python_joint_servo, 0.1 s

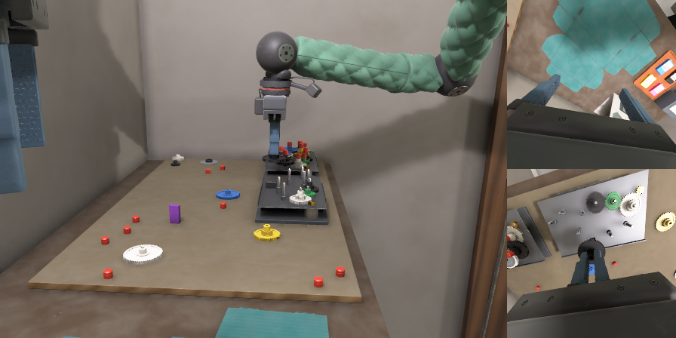R joints -46 41 39 133 54 -98 30, 313 -604 937, 1 -1 -100, 42 91 -1, 11. L joints 79 28 -85 102 80 -92 74, 739 -12 1094, 0 0 -100, 0 100 0, 110. Torso joints 836. Base. Camera 693 297 1153, -33 -91 -26, -94 34 0
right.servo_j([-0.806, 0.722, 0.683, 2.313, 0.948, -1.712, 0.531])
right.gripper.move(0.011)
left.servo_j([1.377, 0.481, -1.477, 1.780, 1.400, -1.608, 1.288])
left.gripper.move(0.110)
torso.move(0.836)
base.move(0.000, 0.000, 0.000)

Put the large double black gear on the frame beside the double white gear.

right.servo_j([-0.771, 0.734, 0.587, 2.377, 0.914, -1.728, 0.635])
right.gripper.move(0.000)
left.servo_j([1.377, 0.480, -1.477, 1.780, 1.401, -1.609, 1.289])
